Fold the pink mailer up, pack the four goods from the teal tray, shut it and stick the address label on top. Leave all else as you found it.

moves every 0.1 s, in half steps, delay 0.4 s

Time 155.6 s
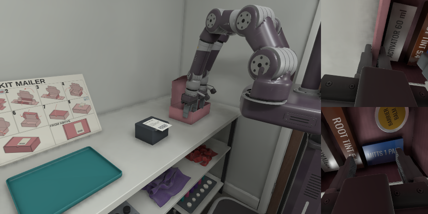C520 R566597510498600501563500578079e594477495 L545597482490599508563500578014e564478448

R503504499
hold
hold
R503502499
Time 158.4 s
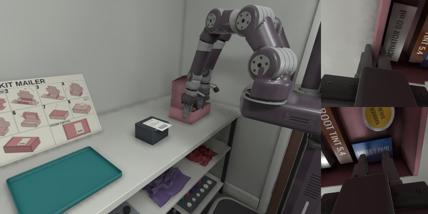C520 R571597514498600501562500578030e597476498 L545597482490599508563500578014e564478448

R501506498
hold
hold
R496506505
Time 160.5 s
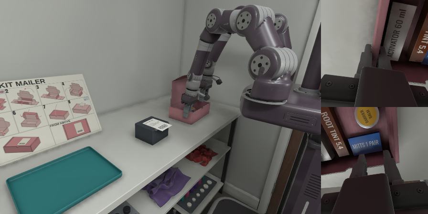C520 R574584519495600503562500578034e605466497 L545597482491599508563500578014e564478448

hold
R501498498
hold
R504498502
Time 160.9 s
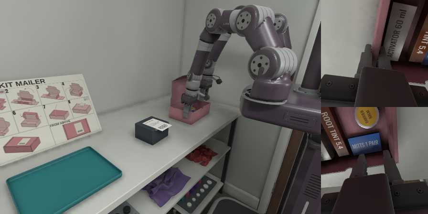C520 R574583519496600503562500578034e605466497 L545597482491599508563500578014e564478448

R519500525
R536502546
R534510541
R521520526500500500497
R510536511
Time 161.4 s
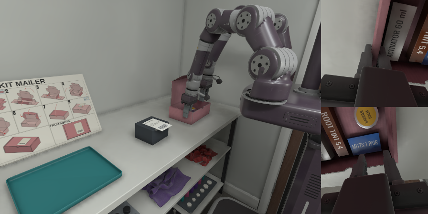C520 R575583519496600503562500578034e605465497 L545597482491599508563500578014e564478448

R504548502
R501546498
R501536498502500501481 L501500498500500500520
R502520496
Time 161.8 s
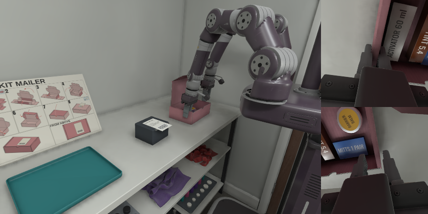C520 R581586527496600502562501578031e608468504 L545597482490599508563500578014e564478448

hold
hold
hold
hold
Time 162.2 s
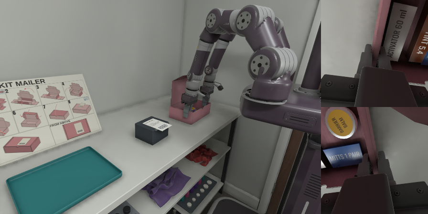C520 R581596528496600503562500578014e604475507 L545597482490599508563500578026e564478448

L501490498
L501454498
L498420499500498500532
L490428497504494502500
L479448492508492502500
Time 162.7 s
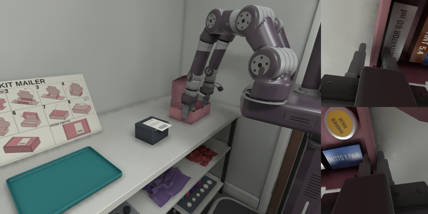C520 R581596528496600503562500578014e604475507 L545597482491599508563500578034e564478449

L463440471514486502500
L451424450519482502500
L442416445517480502500
L436416453513480500500
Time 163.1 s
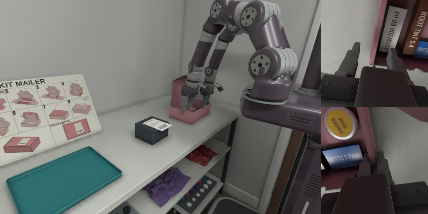C520 R581596528496600503562500578014e604476507 L544585482490599509561499579066e566469443

L429418472511480496500
L424422497507478495500
L432436536504478491500
L443456572503480488500
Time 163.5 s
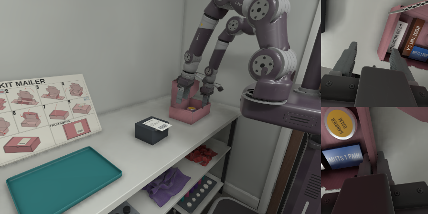C520 R581597528496600503562500578014e604476507 L533569473486597520551489585066e565456429

L460474596500484487500
L475484597495488487500
L489492559497492492500
L499496520
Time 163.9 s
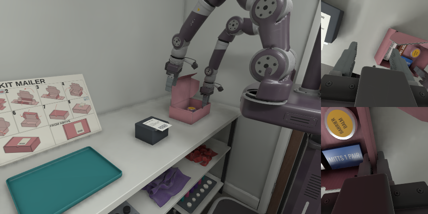C520 R581597528496600503562500578014e604476507 L518553473488596525537481591066e562452422

hold
hold
L506514510
L515528520500498500500
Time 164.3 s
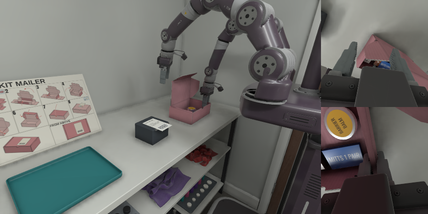C520 R581597528496600503562500578014e604475507 L511549492494598521526481595066e555460433

L520534523500496500500
L520532523500496500500
L518530522500496500500
L519530520502494501500
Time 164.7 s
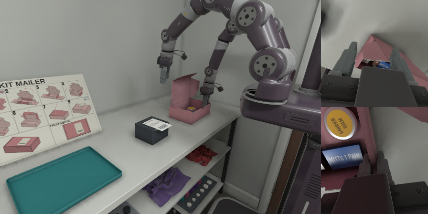C520 R581597528496600503562500578014e604476507 L512550493494597522525480595066e555461434

L519520507503482499500
L520506494501472498500
L524500496501472498500
L527500504501476498500
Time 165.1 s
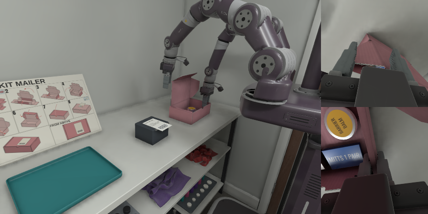C520 R581597528496600503562500578014e604476507 L516558498494598521522481596066e555465439

L527500513498484499500
L528498520498496499500
L524498525500512500500
L516498526502524501500
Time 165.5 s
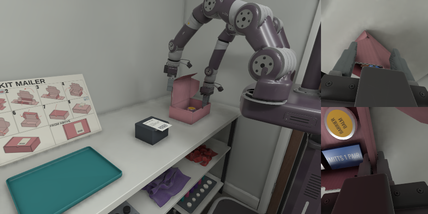C520 R581597528496600503562500578014e604476507 L521561499491597521505480598066e558465440

L513500524502528501497
L511500519501526503509
L506498510502516501500
R499500497500498500497 L504498502502502501500
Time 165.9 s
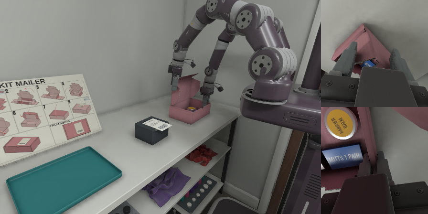C520 R581597528496600503563500578014e604476507 L526561503491598519502481598066e561465443

L498498490501484498500
L494498480501472498500
L488498474501466498500
L483498472502466496500
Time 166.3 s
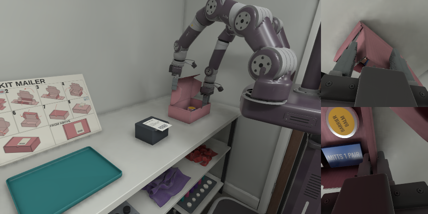C520 R581597528496600503563500578015e604476507 L528561507493598521520481596066e561467444

L469496467501478498500
R501500498 L461496466
L474498476
hold
